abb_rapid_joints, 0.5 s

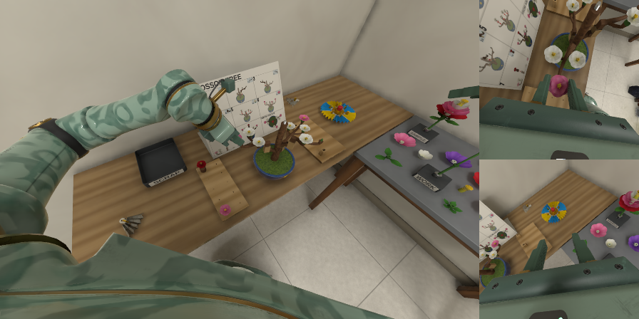R joints 97 67 -77 79 -106 60 -21, 657 -455 349, 73 19 -66, 25 -97 -1, 49. L joints 68 46 -60 128 -148 94 2, 471 108 234, 40 -38 -83, -69 -73 0, 33. Torso joints 298. Base. Head 14 54. Camera 153 17 583, 56 14 -81, 24 -97 0
T_ROB_R: MoveAbsJ [96.5,67.5,-77.2,78.6,-105.6,60.5,-20.6], vmax, fine, tool0;
T_ROB_R: g_MoveTo 49.0;
T_ROB_L: MoveAbsJ [67.6,45.6,-60.3,127.7,-148.5,93.7,2.0], vmax, fine, tool0;
T_ROB_L: g_MoveTo 32.6;
Set_torso [298.0];
Set_base [0.0,0.0,0.0];
Set_head [14.2,54.4];

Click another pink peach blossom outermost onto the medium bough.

T_ROB_R: MoveAbsJ [96.5,67.5,-77.2,78.6,-105.5,60.5,-20.7], vmax, fine, tool0;
T_ROB_L: MoveAbsJ [66.9,42.2,-62.1,123.6,-150.8,91.9,1.9], vmax, fine, tool0;
T_ROB_L: g_MoveTo 32.0;
Set_base [0.0,0.1,0.0];
